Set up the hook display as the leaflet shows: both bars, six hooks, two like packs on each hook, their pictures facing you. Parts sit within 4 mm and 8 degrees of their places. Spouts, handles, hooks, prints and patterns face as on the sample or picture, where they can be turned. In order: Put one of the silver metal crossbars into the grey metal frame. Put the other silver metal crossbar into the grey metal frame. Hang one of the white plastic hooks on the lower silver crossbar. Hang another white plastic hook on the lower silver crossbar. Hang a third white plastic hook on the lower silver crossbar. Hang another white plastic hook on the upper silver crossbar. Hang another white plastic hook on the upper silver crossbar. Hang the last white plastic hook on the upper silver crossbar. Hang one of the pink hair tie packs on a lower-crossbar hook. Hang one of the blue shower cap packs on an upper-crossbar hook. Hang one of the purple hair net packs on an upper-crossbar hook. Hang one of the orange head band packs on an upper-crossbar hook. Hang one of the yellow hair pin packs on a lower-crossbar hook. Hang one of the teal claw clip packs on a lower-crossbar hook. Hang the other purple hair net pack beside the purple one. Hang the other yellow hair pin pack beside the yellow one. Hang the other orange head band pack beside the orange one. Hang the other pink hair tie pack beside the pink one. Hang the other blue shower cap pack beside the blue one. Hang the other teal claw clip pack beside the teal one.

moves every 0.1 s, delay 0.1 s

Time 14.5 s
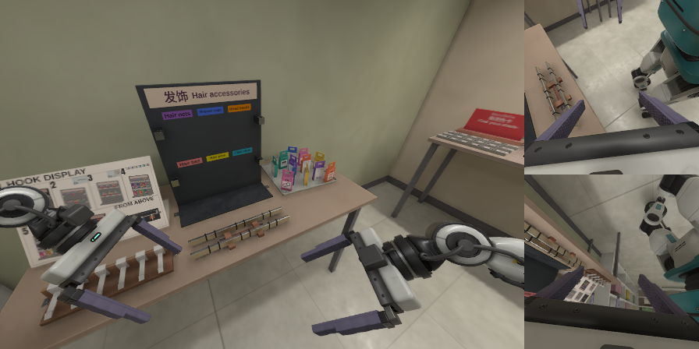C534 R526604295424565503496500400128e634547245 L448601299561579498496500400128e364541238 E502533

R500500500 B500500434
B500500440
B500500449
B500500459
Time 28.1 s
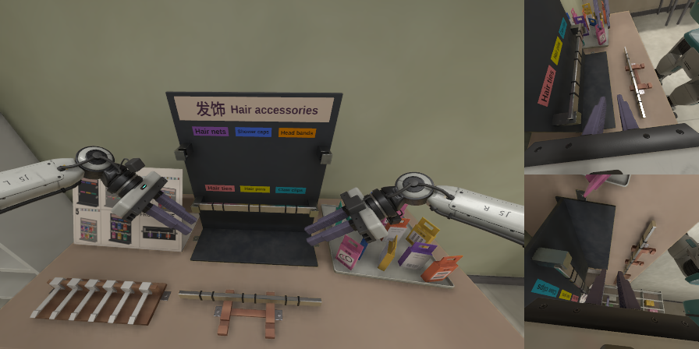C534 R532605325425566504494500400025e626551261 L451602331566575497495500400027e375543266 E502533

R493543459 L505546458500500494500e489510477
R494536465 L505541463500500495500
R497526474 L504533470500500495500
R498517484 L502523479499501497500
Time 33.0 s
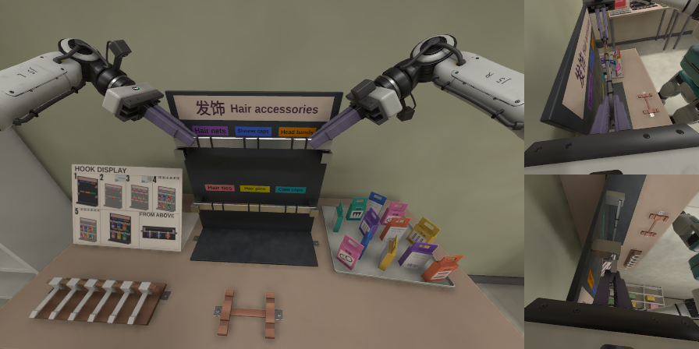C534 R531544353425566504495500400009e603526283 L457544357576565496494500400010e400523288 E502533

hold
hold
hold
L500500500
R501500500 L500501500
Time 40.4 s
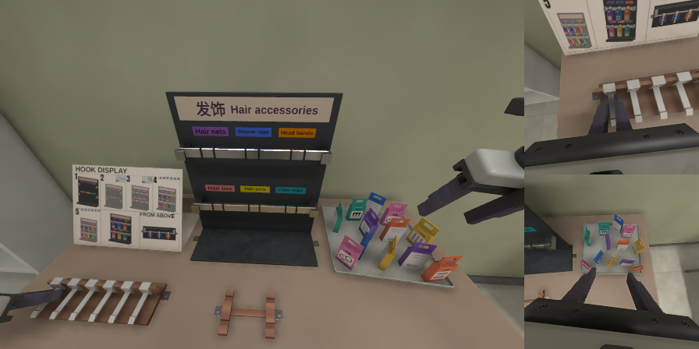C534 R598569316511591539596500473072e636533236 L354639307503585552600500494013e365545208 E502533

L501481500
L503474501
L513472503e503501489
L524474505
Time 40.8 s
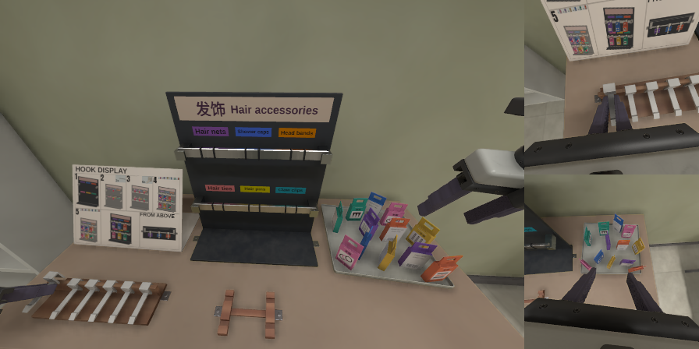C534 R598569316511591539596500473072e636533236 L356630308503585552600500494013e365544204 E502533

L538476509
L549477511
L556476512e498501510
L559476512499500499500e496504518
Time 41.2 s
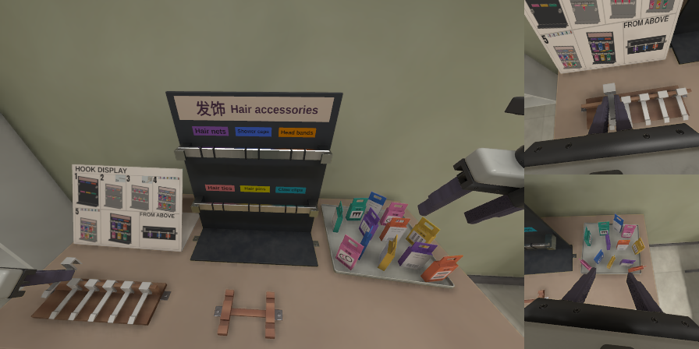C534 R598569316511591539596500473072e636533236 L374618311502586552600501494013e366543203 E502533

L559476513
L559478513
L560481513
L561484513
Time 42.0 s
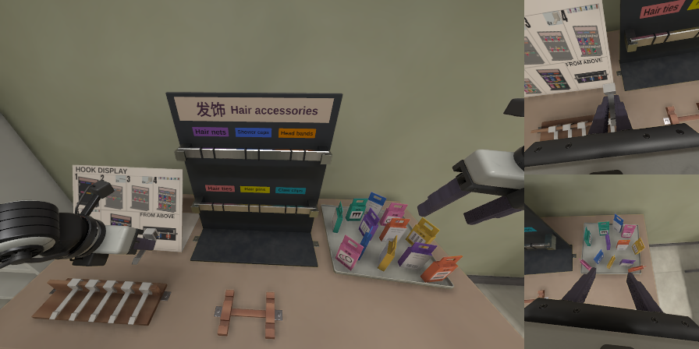C534 R598569316511591539596500473072e636534236 L428604323503586551600500494013e364541241 E502533

L563493514
L563493514
L564494513e548491560
L564493513499500500500
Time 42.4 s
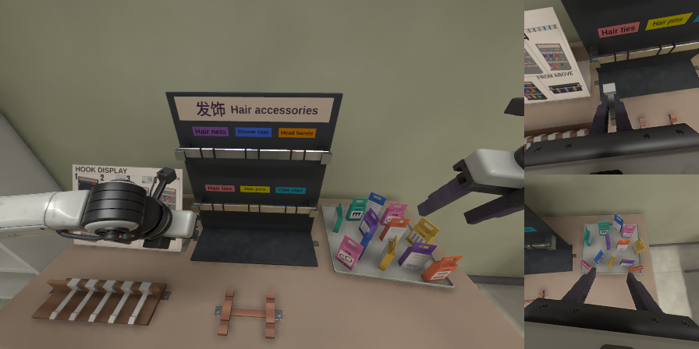C534 R598569316511591539596500473072e636533236 L456601329503586550600500495013e379537272 E502533

L564493513
L564494513
L564494512e560496530
L563493513e562495523
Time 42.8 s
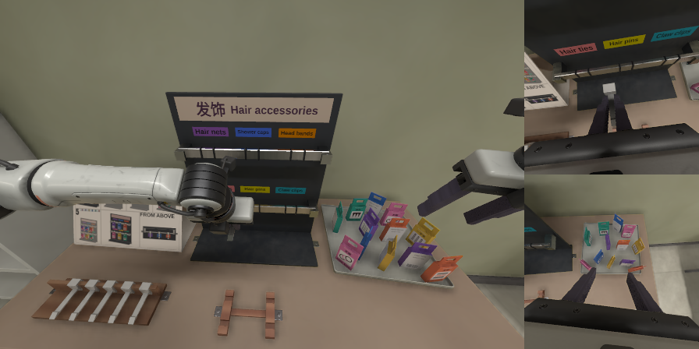C534 R598569316511591539596500473072e636533236 L484598335502587549600501495013e405535294 E502533

L563492513500501499500e560494516
L562493513
L555494512
L545496511
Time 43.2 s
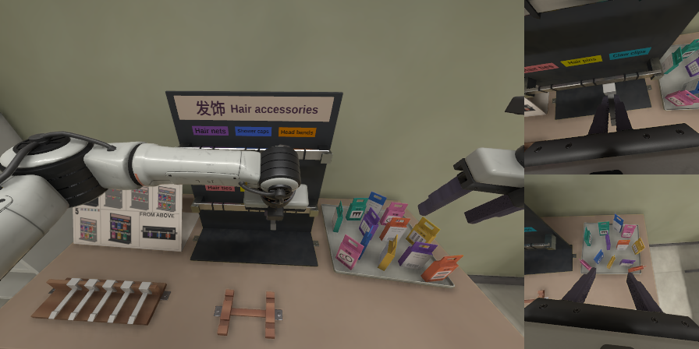C534 R598568316511591539596500473072e636533236 L512594340502588548600500495013e433532301 E502533

L530500513
L517504516
L507506515
L502506511
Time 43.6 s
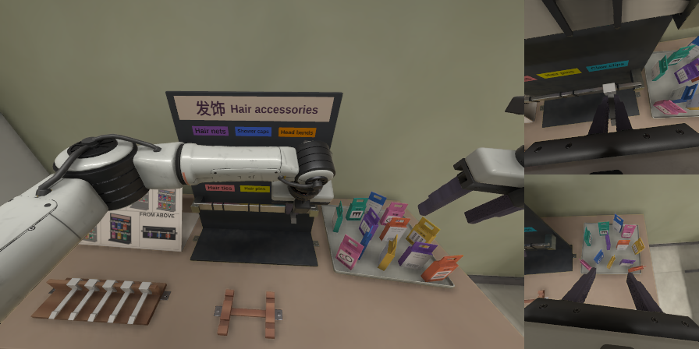C534 R598568316511591539596500473072e636533236 L524595346502587548600500495013e447533302 E502533

L500504506
L499501502500500500500
hold
hold
L500504500
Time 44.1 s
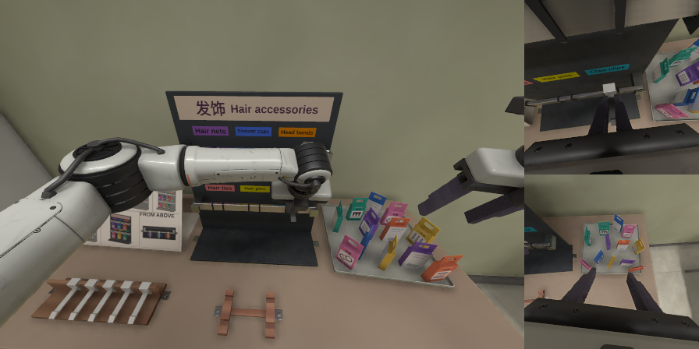C534 R598568316511591539596500473072e636533236 L524596348503587549600500495013e448534302 E502533

L500508500
L500513500
L501516501
L501515501
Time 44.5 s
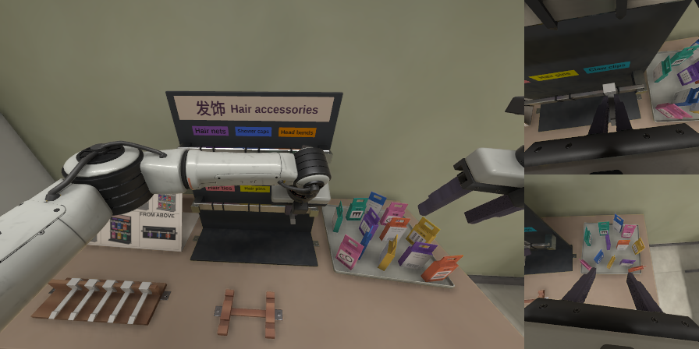C534 R598568316511591539596500473072e636533236 L524600348503587549600500495013e448536302 E502533

L500511500
L499506500
hold
hold
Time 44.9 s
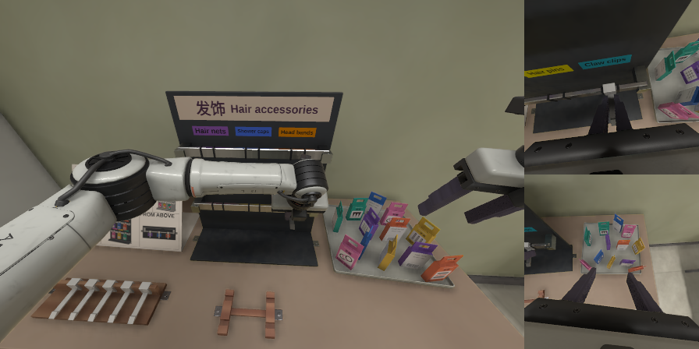C534 R598568316511591539596500473072e636533236 L524605349503587549600500495013e448539302 E502533

L500500500499500500516
hold
hold
hold
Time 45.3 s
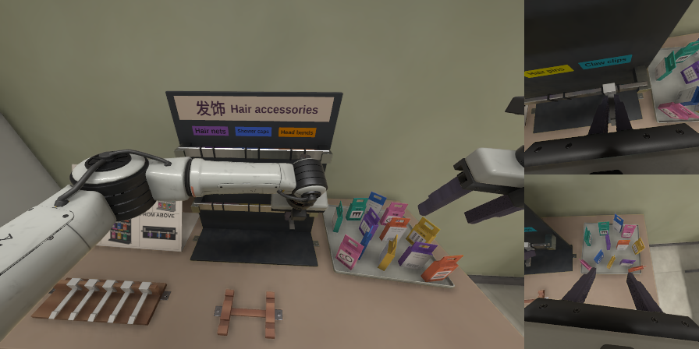C534 R598568316511591539596500473072e636533236 L524605349503588548600500495013e448539302 E502533

hold
hold
hold
L500497497
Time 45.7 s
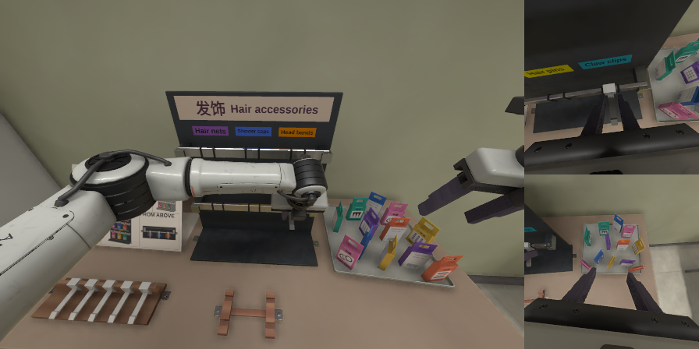C534 R598568316511591539596500473072e636533236 L524605349503588548600500495029e448539302 E502533

L500493493
L497487488
L493485485
L483490488
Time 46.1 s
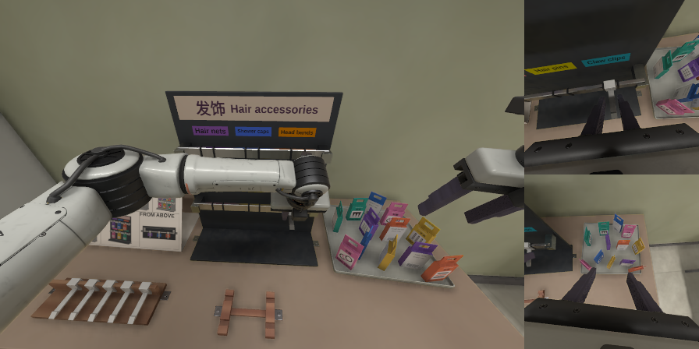C534 R598568316511591539596500473072e636533236 L523601345503587548600500494029e447537302 E502533

L470497493
L455504497501500500500
L444510500
L439513501e441503489
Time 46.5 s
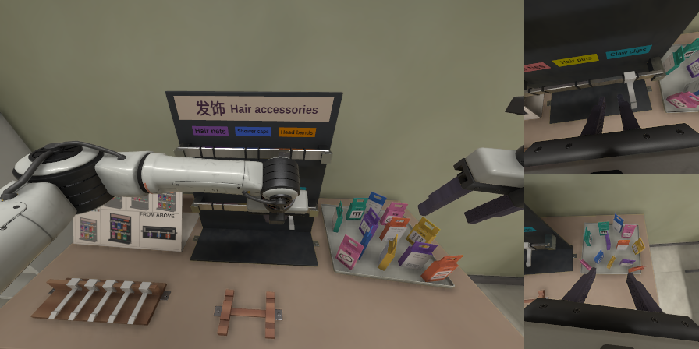C534 R598568316511591539596500473072e636533236 L507600342503587549600499494029e433535302 E502533

Re500499499 L437513500e443502485
L437512497e444505479
L437512493e444506473
L438513488e446505467
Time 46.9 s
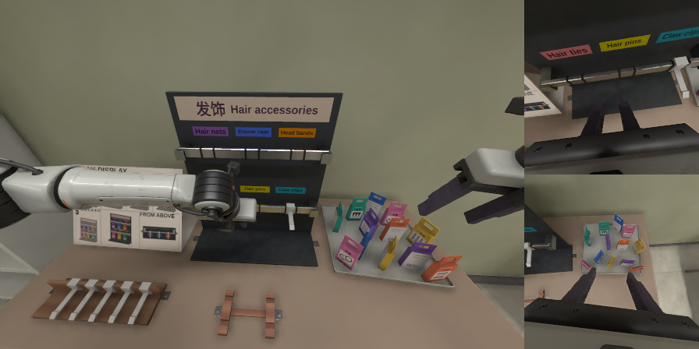C534 R598569316511591539596500473072e636533236 L479606341503587549600499494029e407538295 E502533

L439512485501500501500e448503461
L439511483
L439511481500499500500
L439513480
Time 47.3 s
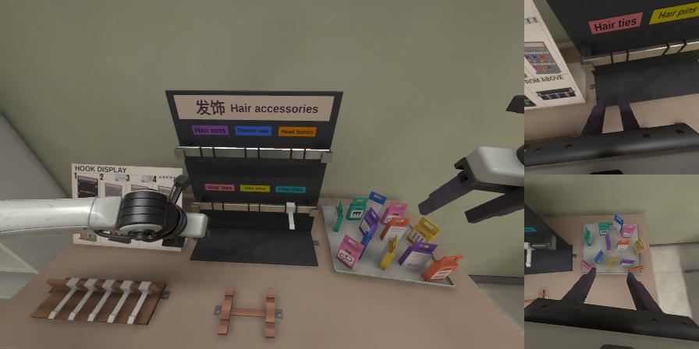C534 R598568316511591539596500473072e636533236 L452611334503586551600500494029e383539277 E502533

L439512480
L439512480500500501500
L439512480
L439512480500500500500
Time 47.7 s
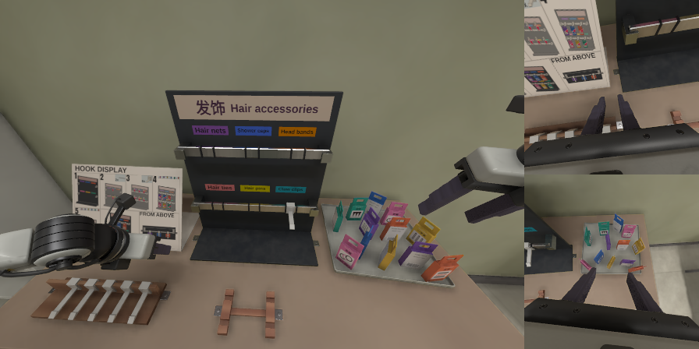C534 R598568316511591539596500473072e636533236 L425616325503586551600500494029e366542249 E502533

L439511481
L439512480501500500500
L439512480
Re500500501 L440511480e506498457
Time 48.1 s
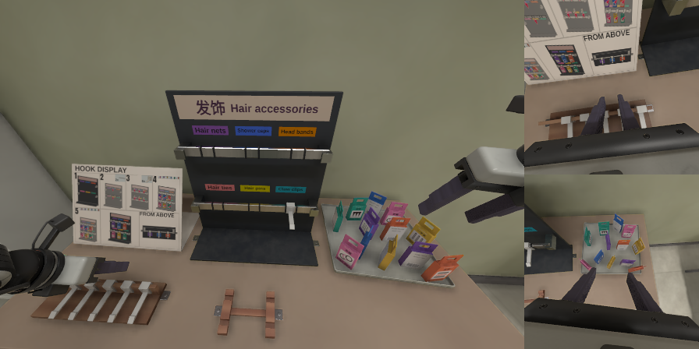C534 R598568316511591539596500473072e636533236 L398621316504586552600499494029e363542220 E502533

L441511482e506500466
L448510484
L457509486500500501500
L471505491
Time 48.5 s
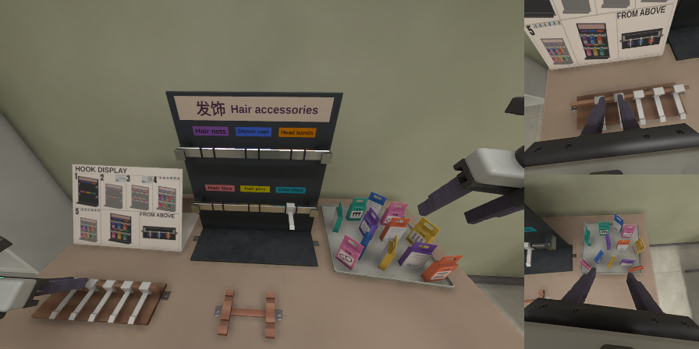C534 R598569316511591539596500473072e636533236 L373626309504585552600499494029e365541205 E502533

L484503495
L494501498
hold
L500500499
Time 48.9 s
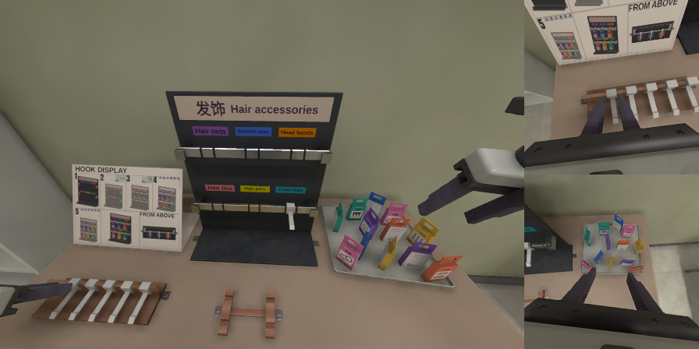C534 R598569316511591539596500473072e636533236 L367628307503585552600500494029e366541202 E502533

hold
hold
L501503500
L501507500
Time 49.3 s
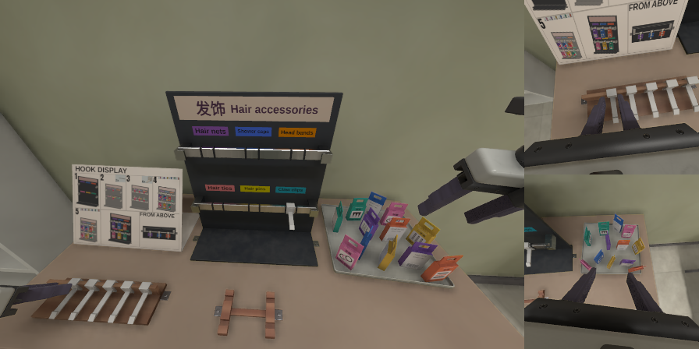C534 R598569316511591539596500473072e636533236 L367628306503585552600500494029e366541202 E502533

L500512500
L500517500
L501519501
L501518500
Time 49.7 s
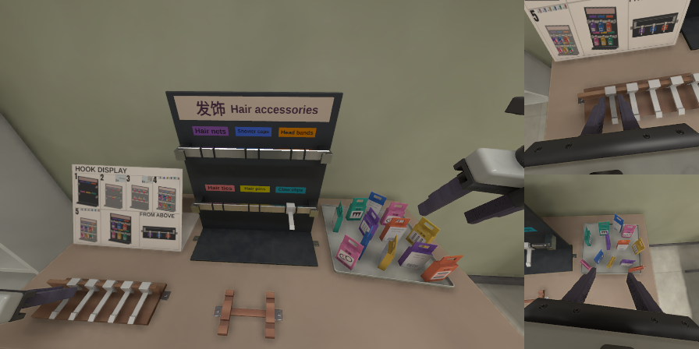C534 R598569316511591539596500473072e636533236 L367634306503585552600500494029e365541205 E502533

L500513500
L499508500500500500478e499503502
Re500498499
L501500500e500500500
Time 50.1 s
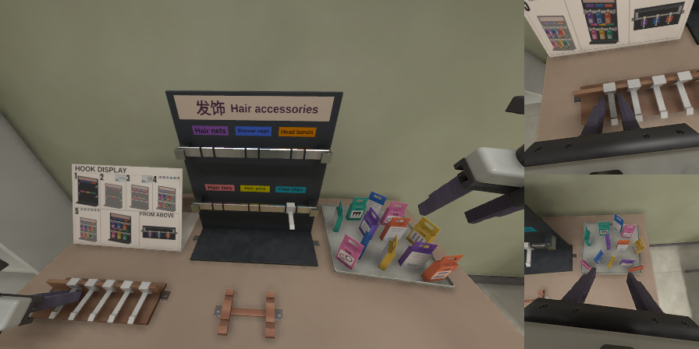C534 R598568316511591539596500473072e636533236 L367639306503585552600500494029e365541208 E502533

Le500501499
hold
hold
hold
L500496499
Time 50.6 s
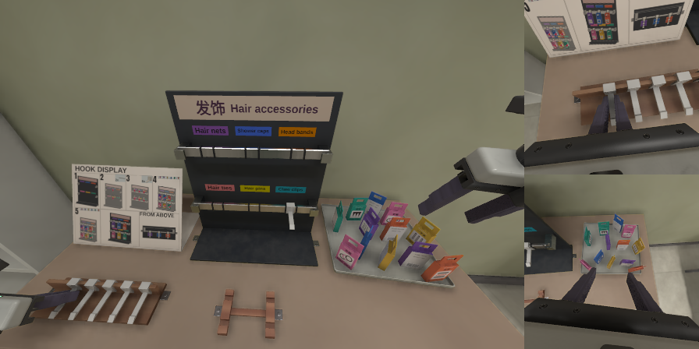C534 R598568316511591539596500473072e636533236 L367638307503585552600500494013e365541208 E502533

L500490500
L501481500
L503474501
L512471504
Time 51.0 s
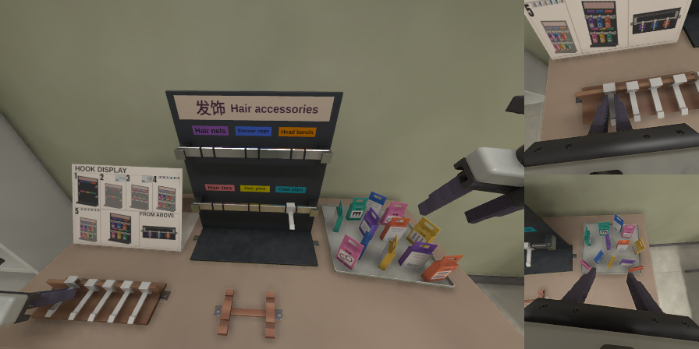C534 R598568316511591539596500473072e636533236 L367634306503585552600500494013e365541205 E502533

L522471507e500502495
L535471511e499504503
L546471515e496503513
L552472516499500500500e495504523
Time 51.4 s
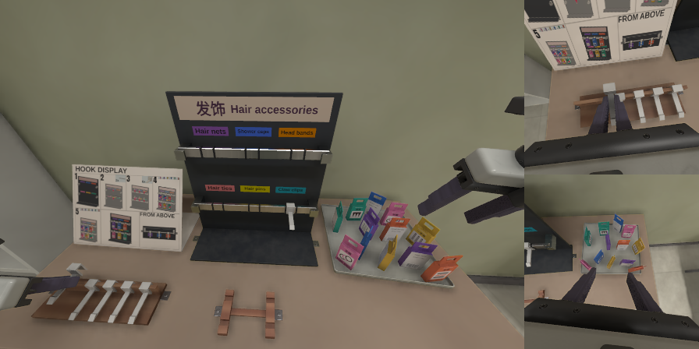C534 R598569316511591539596500473072e636533236 L377621309503585552600500494013e366541203 E502533

L554471517
L556474517
L558478517
L559483518
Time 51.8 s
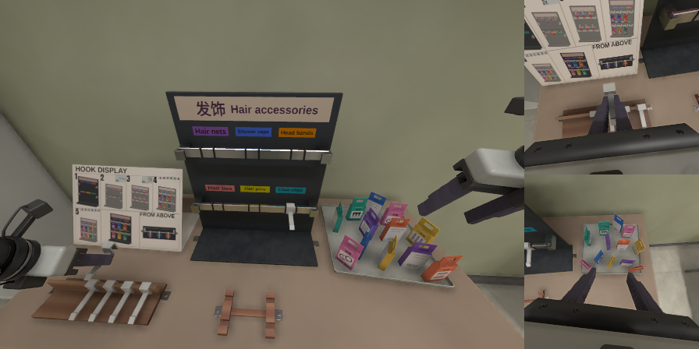C534 R598569316511591539596500473072e636533236 L401609317503586551600500494013e363542217 E502533

L560487518499500499500
L561490519
Re500501500 L561491519e522493573
L561492518
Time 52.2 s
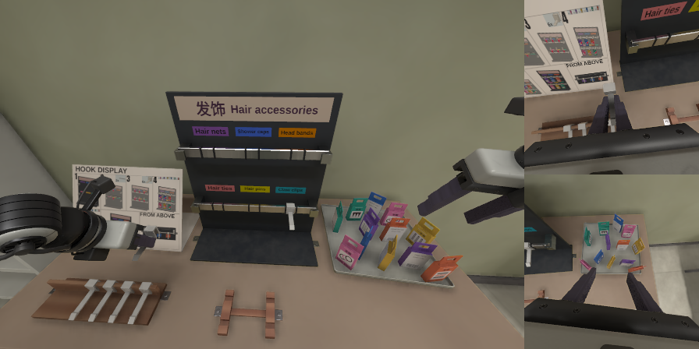C534 R598569316511591539596500473072e636533236 L428602325503586550600500494013e366541246 E502533

L562491518500500500500
L563492518
L562492519e551490555
L562492518499500499500
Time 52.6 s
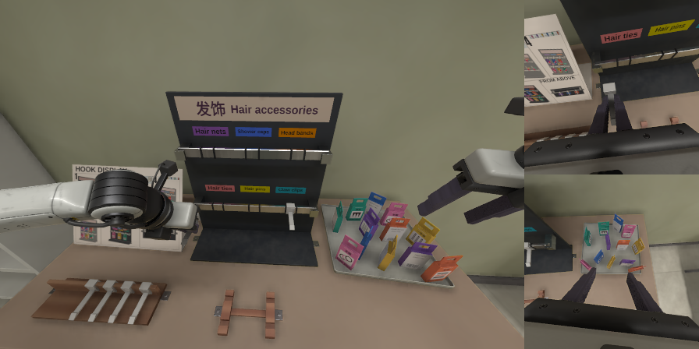C534 R598569316511591539596500473072e636533236 L455599333502587550600501495013e382538276 E502533

L561491518
L557492516
L551493515
L538497515
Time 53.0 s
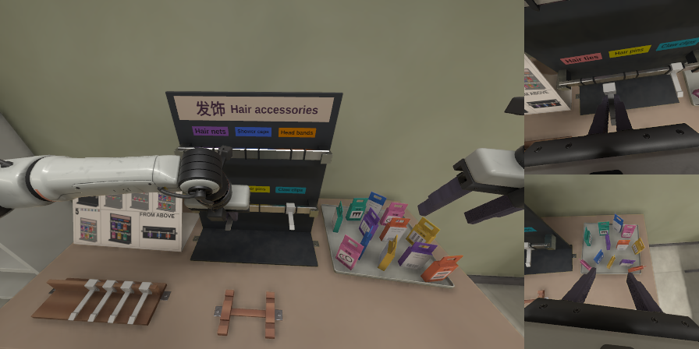C534 R598569316511591539596500473072e636533236 L482595341502588548600500495013e406535294 E502533

L524501515
L511505515
L503507514500501500500
L500505509
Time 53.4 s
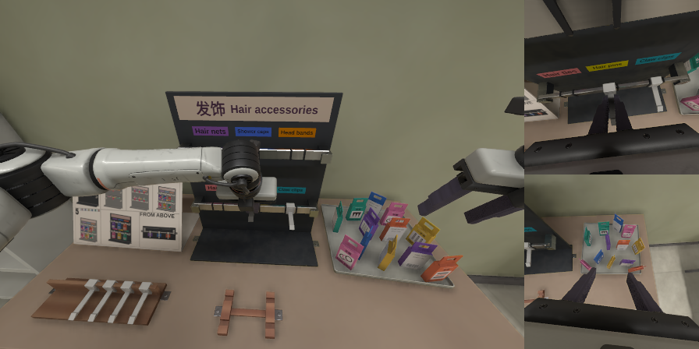C534 R598569316511591539596500473072e636533236 L494595347502587549600500495013e418535299 E502533

hold
L500500500
hold
hold
L500504500
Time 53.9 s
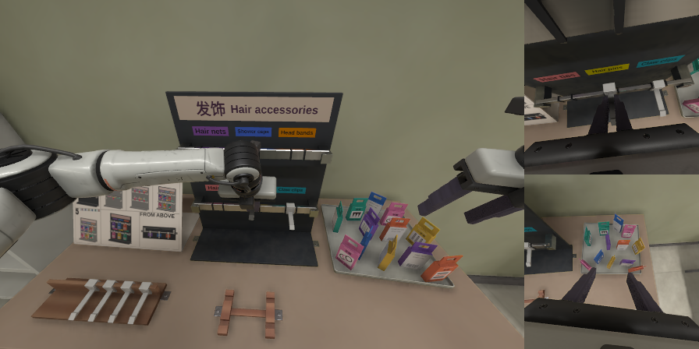C534 R598569316511591539596500473072e636533236 L494596350503587549600500495013e419536299 E502533

L500509500
L500513500
L501515501e500503500
Re500499499 L501515500501500500500e500504501
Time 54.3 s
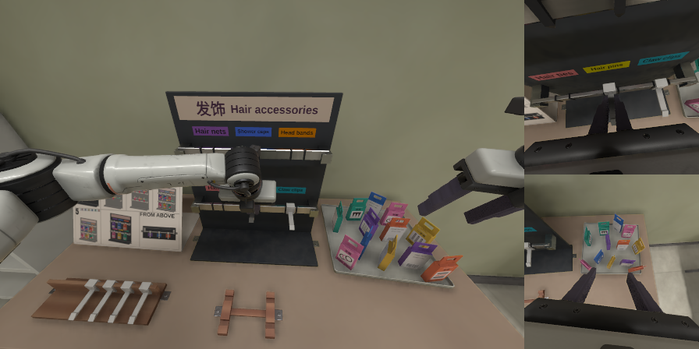C534 R598569316511591539596500473072e636533236 L494600350503587548600500495013e419538299 E502533

L500511500
L500506500
L500503500
hold
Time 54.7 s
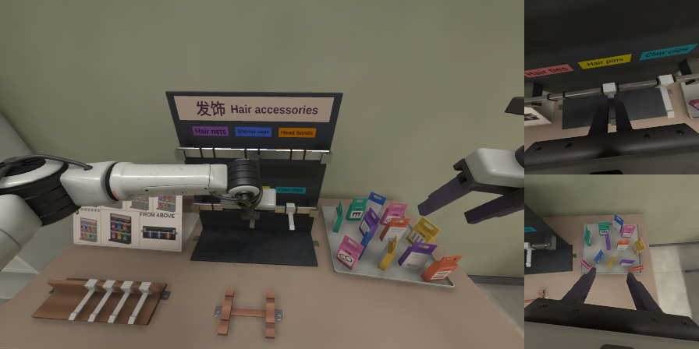C534 R598569316511591539596500473072e636533236 L494605350503587549600500495013e419540300 E502533

hold
L500501500500500500516
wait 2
L500501500499500500500
hold
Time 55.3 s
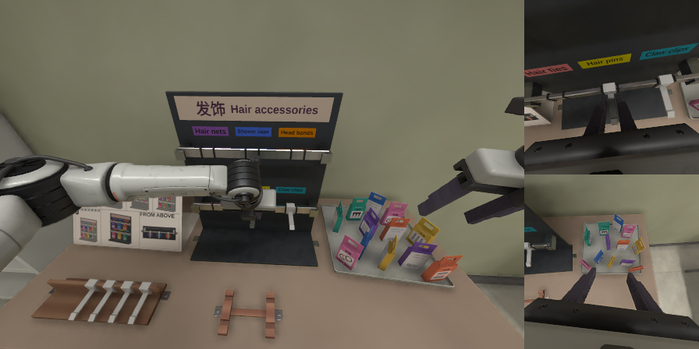C534 R598569316511591539596500473072e636533236 L494605350503587549600500495029e419540299 E502533

hold
L500497498
L500494496
L498490491
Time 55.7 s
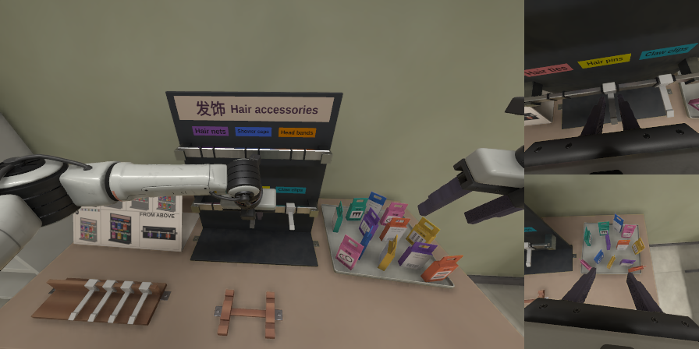C534 R598569316511591539596500473072e636533236 L494604349503587549600500495029e419540299 E502533

L496485485
L489484482
L478487483
L464492483
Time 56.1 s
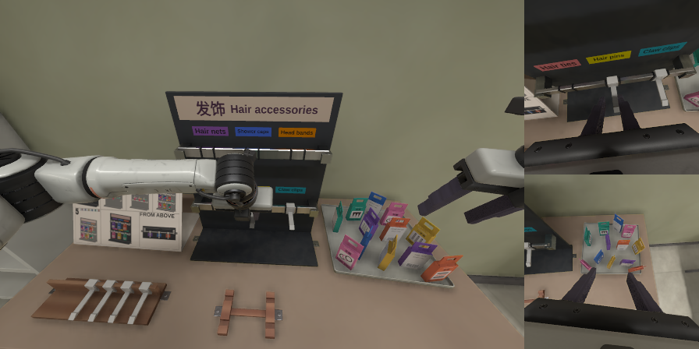C534 R598569316511591539596500473072e636533236 L490598343503587549600500495029e415537298 E502533

L451495482500500500500
L443498481501500500500e445497467
L440501480
L440506480
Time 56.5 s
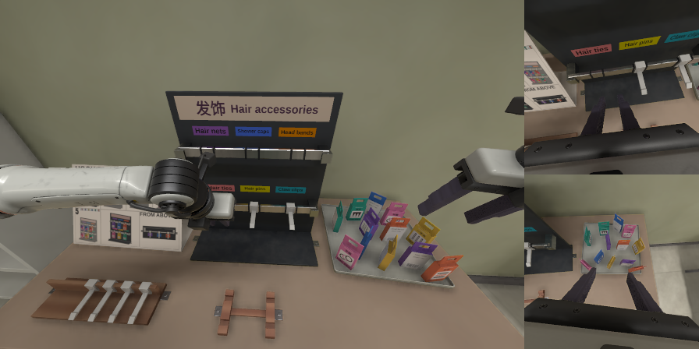C534 R598568316511591539596500473072e636533236 L468596335503586550600499494029e395535288 E502533

L441513481
L441519481
L442522481
L443523481501500500500
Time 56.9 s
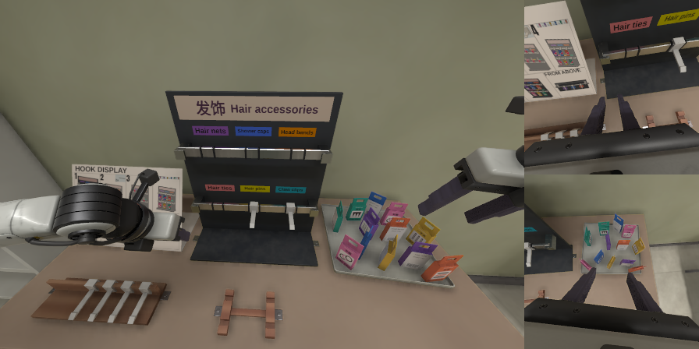C534 R598568316511591539596500473072e636533236 L442602326503586550600499494029e373540264 E502533

L443524481
L442523481
L442523481
L442523481
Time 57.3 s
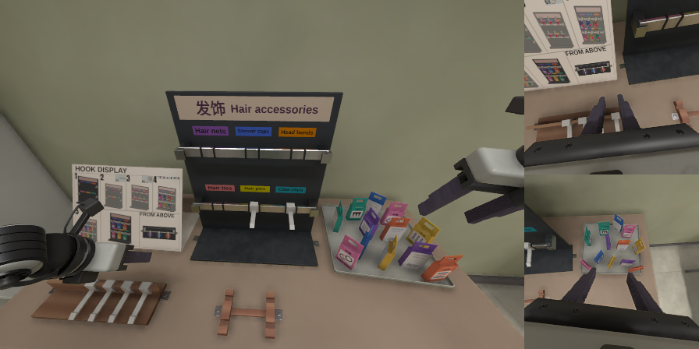C534 R598568316511591539596500473072e636533236 L416613318504586551600499494029e363542233 E502533

Re500500501 L442524481500500501500e504496448
L445523481501500501500e506497457
L449520483e507495469
L458517486e505495480
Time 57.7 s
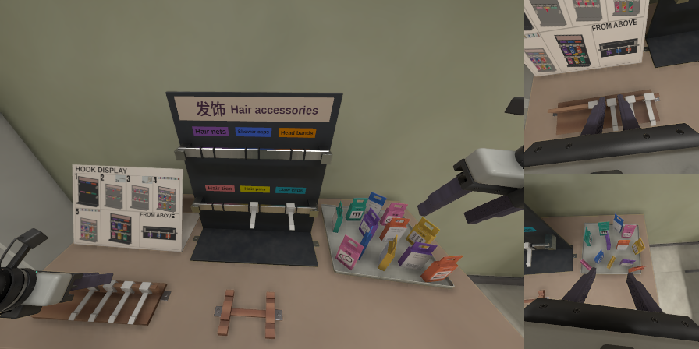C534 R598569316511591539596500473072e636533236 L391624309503585552600500494029e364541209 E502533

L471512491
R500500500 L484506495
L493502498
hold
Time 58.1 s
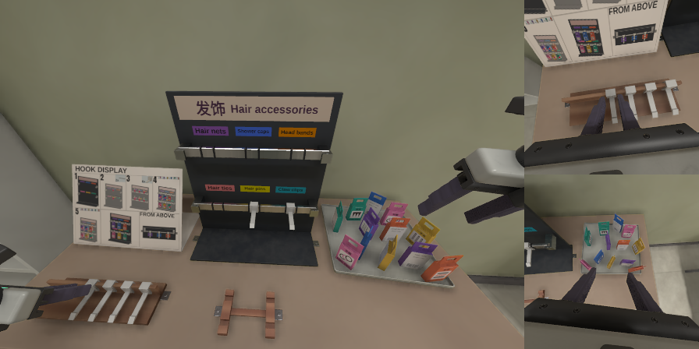C534 R598568315511591539596500473072e636533236 L380628306503585552600500494029e366539203 E502533

L500500500
hold
hold
L501503500
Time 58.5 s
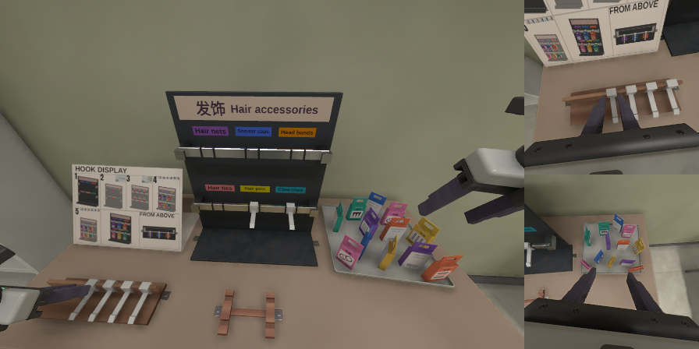C534 R598569315511591539596500473072e636533236 L380628305503585552600500494029e366539203 E502533

L501506500
L500512500
L500517500
L501518501
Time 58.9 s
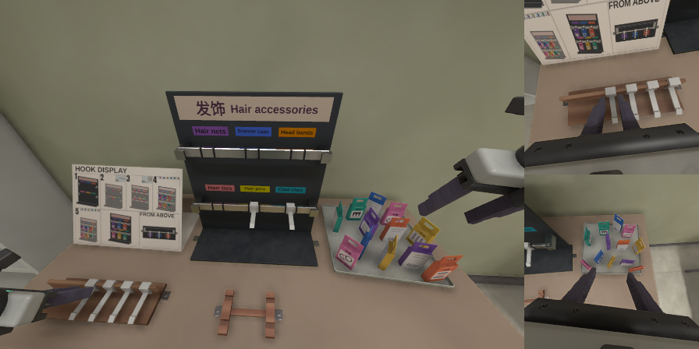C534 R598569315511591539596500473072e636533236 L380632306503585552600500494029e365539205 E502533

L501517500
L500513500
L500508500500500500478
L500504500
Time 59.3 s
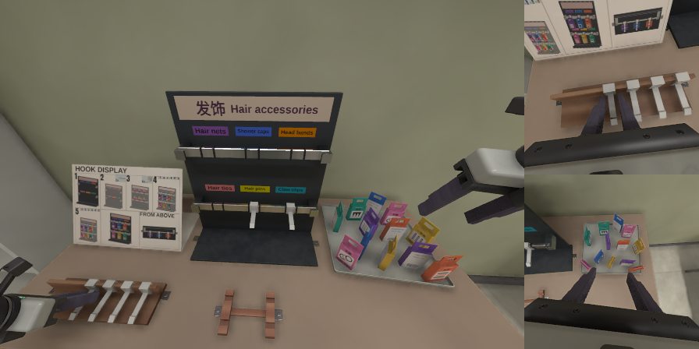C534 R598569315511591539596500473072e636533236 L380638306503585552600500494029e364540209 E502533

hold
hold
hold
hold
